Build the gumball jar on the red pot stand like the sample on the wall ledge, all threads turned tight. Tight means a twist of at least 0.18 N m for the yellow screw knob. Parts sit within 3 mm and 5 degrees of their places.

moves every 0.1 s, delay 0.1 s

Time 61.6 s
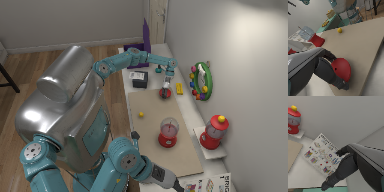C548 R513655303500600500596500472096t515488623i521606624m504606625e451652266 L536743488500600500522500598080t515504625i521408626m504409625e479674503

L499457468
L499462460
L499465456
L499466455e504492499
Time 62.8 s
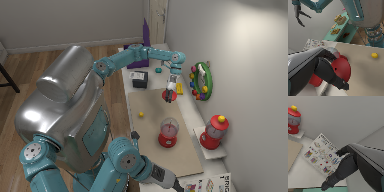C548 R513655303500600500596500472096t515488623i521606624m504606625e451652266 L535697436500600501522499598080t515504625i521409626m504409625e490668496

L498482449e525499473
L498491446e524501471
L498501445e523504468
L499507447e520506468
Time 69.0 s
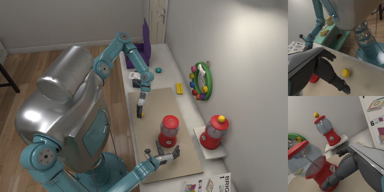C548 R531733376516531594597514479096t515488623i521606624m504606625e441716294 L494736440500600500522500598096t515511624i521396625m504396626e463656513

R505507522 L500520500t500489501i500511501m500510500
R506510530 L500525500t500488501i500512501m500511500
R506511531 L500523500t500489500i500510500m500511500
R505509527 L500518500t500490500i500509500m500512500
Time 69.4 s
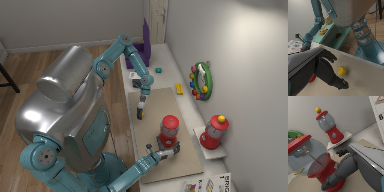C548 R534737389516531594597514479096t515488623i521606624m504606625e444719305 L494746440500600500522500598072t515497625i521410626m504409626e465661512

R503507520 L500513500t500490500i500509500m500512500
R502505515 L500507500t500490500i500509500m500510500
R502503511 Li500507500
R501502506 Lt500498500i500503500
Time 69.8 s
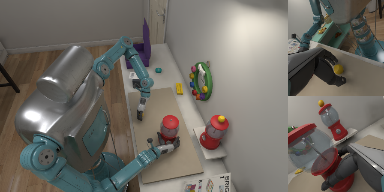C548 R535739395516531594597514479096t515488623i521606624m504606625e445720312 L494748440500600500522500598051t515486625i521420626m504421626e466663512

Lt500502500
Lt500497499i500503499m500502499
Lt500499500i500501500m500501500
Lt500497500i500503500m500502500
Lt500498500i500502500m500502500
Lt500495500i500506500m500505500
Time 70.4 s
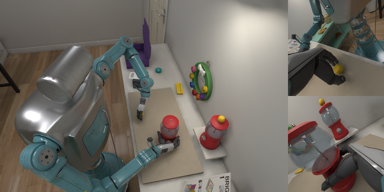C548 R535739395516531594597514479096t515488623i521606624m504606625e445720312 L494748440500600500522500598046t515484625i521424626m504424625e466663512

Lt500495500i500506500m500505500
Lt500495500i500506500m500505500
Lt500495500i500506500m500505500
Lt500496500i500506500m500505500
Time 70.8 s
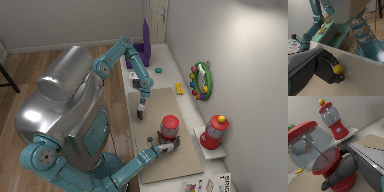C548 R535739395516531594597514479096t515488623i521606624m504606625e445720312 L494748440500600500522500598034t515479625i521430626m504429625e466663512

Lt500495500i500506500m500505500
Lt500495500i500507500m500505500
Lt499500500i500502500m500505500
Li500501499m500505500
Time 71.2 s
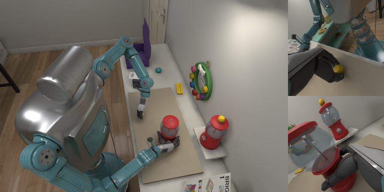C548 R535739395516531594597514479096t515488623i521606624m504606625e445720312 L494748440500600500522500598027t515477625i521435626m504435626e466663512

Lt500496499i500505499m500501500
Lt501488498i500508498m500501499
Lt502482496i500511497m500502498
Lt502480495i499513496m500505498
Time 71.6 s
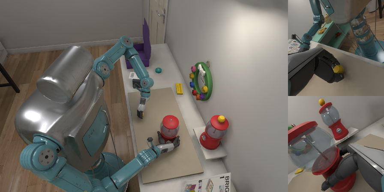C548 R535739395516531594597514479096t515488623i521606624m504606625e445720312 L494748440500600500522500598025t515476625i522436626m504436625e466663512

hold
hold
L500488500500499500500
L501474499500498500500
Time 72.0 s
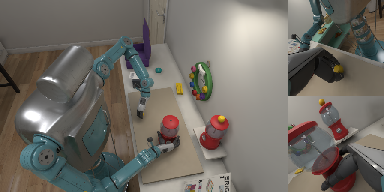C548 R535739395516531594597514479096t515488623i521606624m504606625e445720312 L494746440500600500521500598024t515476625i521436626m504436625e466662512

L505461495500492500500
L509454490500486500500
L514451484500482500500
L518453480500481500500
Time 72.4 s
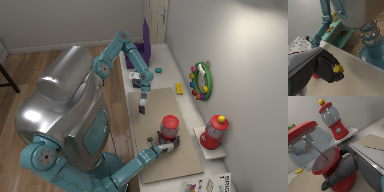C548 R535739395516531594597514479096t515488623i521606624m504606625e445720312 L498728437500600501504499600024t515476625i521436626m504436625e462654514

L520454478499481501500
L521455477499481501500
L521455476500481500500
L522456476500481500500
